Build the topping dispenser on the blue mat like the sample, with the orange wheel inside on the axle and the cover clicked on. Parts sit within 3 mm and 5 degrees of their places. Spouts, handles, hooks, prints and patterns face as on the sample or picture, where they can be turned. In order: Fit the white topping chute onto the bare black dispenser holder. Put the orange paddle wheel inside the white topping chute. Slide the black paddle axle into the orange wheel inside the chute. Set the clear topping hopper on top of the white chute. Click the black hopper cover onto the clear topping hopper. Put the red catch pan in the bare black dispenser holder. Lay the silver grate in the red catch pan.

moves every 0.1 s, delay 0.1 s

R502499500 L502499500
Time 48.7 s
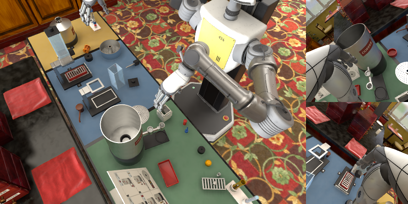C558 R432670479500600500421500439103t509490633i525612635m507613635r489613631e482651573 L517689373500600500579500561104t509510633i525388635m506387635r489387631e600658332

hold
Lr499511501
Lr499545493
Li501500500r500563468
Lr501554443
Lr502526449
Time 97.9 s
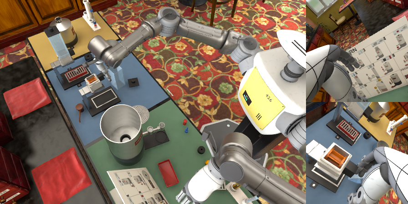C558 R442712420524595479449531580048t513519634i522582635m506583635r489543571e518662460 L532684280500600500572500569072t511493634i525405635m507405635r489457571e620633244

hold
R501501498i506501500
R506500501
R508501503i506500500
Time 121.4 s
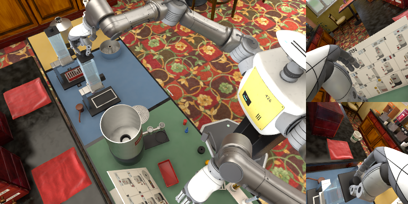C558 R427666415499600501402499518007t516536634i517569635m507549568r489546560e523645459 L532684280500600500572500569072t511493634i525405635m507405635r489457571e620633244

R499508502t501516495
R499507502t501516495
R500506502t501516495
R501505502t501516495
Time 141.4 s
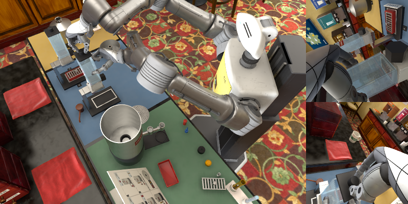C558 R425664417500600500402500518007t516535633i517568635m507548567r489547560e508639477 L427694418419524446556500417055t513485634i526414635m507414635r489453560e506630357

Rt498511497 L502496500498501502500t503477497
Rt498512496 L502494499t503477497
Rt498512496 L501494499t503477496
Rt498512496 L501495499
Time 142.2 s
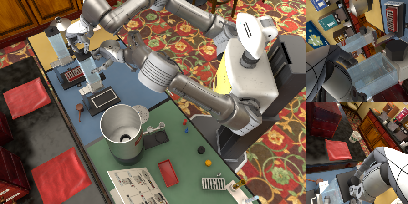C558 R425664417500600500402500518007t516535634i517568635m507548567r489547560e508639477 L427692418418521446555499416055t513485634i526414635m507414635r489453560e507629357

Rt498512496
Rt498512496
Rt498511497 L502499499499500502500
Rt498511497 L502499499498500504500
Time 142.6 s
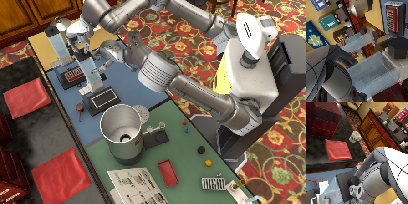C558 R425664417500600500402500518007t516535633i517568635m507548567r489547560e508639477 L427692418418521446555499416055t513485634i526414635m507414636r489453560e507629357

Rt498511497 L502500500497500505500
Rt498512496 L501500500497500506500
Rt498512496 L501500499498500505500
Rt498512496
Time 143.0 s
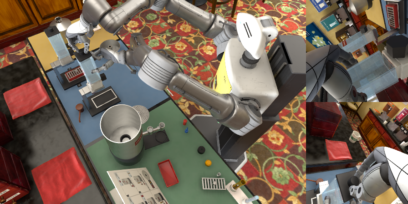C558 R425664417500600500402500518007t516535633i517568635m507548567r489547560e508639477 L427692418417513446555500416055t513485634i526414635m507414636r489453560e507630360

Rt498511497
Rt498511497 L501499499499500500500
Rt498511497
Rt498512496
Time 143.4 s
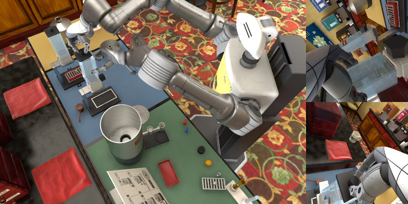C558 R425664417500600500402500518007t516535634i517568635m507548567r489547560e508639477 L427692418417512446555500416055t513485634i526414635m507414635r489453560e507630361

Rt498512496 L501498500502500498500
Rt498512496 L501498500504500494500
Rt498511497 L501498499504500494500
Rt498511497 L501500499502500496500
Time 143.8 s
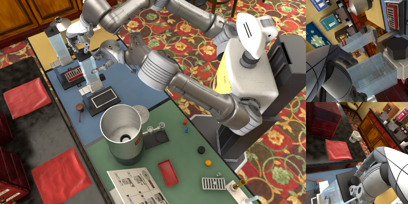C558 R425664417500600500402500518007t516535633i517568635m507548567r489547560e508639477 L427692418418518446555500416055t513485634i526414635m507414635r489453560e507629359

Rt498511497 L501502499
Rt498512496 L501503500500500500500
Rt498512496 L501503500
Rt498512496 L501504499
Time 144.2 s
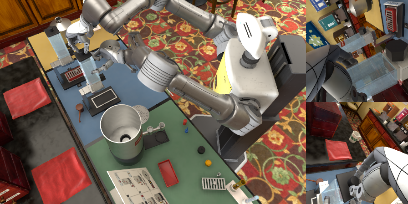C558 R425664417500600500402500518007t516535633i517568635m507548567r489547560e508639477 L427694419418520446555499416055t513485634i526414635m507414635r489453560e506630358

Rt498511497 L502504499t505477496i498512499m499511497
Rt498511497 Lt506477496
Rt498511497 L501501499t506477496
Rt498512496 Lt506476496
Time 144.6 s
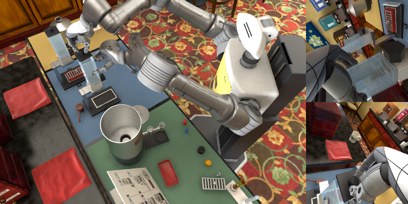C558 R425664417500600500402500518007t516535634i517568635m507548567r489547560e508639477 L427695419418520446555499416055t513485634i525414635m507414635r489453560e506630359

Rt498512496 Lt506476496
Rt498512496 L500501499t506476496
Rt498512497 L500503499t506476496
Rt498511497 L500505499t506476496
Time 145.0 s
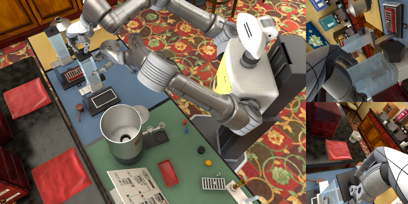C558 R425664417500600500402500518007t516535633i517568635m507548567r489547560e508639477 L427695418418520446555499416055t513485634i525414635m507414635r489453560e506631359

Rt498511497 L500506499t506476496
Rt498512496 L500505499t506476496
Rt498512496 Lt506476496
Rt498512496 Lt506476496
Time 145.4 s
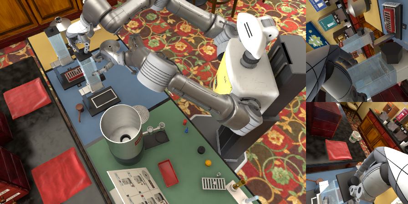C558 R425664417499600500402499518007t516535634i517568635m507548567r489547560e508639477 L427696418418520446555499416055t513485634i525414635m507414635r489453560e505631359

Rt498512496 Lt506476496
Rt498512496 Lt506476496
Rt498511496 L500502498t506476496
Rt498511497 L500499499
Rt498512497 L501497499
Rt498512497 L501495499
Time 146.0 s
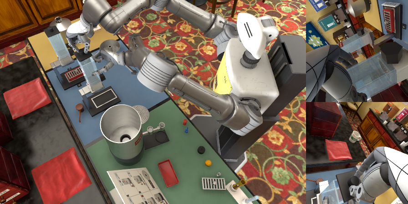C558 R425664417500600500402500518007t516535633i517568635m507548567r489547560e508639477 L427696418418520446555499416055t513485634i525414635m507414635r489453560e506631359

Rt498512496 L501494499
Rt498512496
Rt498512496
Rt498512496 Lt506476496
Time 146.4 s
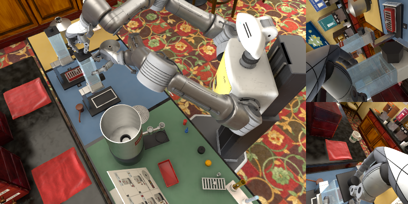C558 R425664417500600500402500518007t516535633i517569635m507548567r489547560e508639477 L427695418418520446555499416055t513485634i525414635m507414635r489453560e506630359

Rt498512496 Lt506476496
R502501500499502500500t498511496 Lt506476496
R503506502499504501500t498511496e500502503 Lt506476496
R504509502499504501500t498512497 Lt506476496
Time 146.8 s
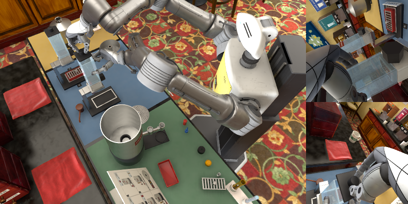C558 R425664417500600499402500520007t516535633i517568635m507548567r489547560e508639477 L427695418418520446555499416055t513485634i525414635m507414635r489453560e506630359

R503508501t498512497 Lt506476496
R502506500t498512497 Lt506476496
Rt498512496 Lt506476496
Rt498512496 Lt506476496
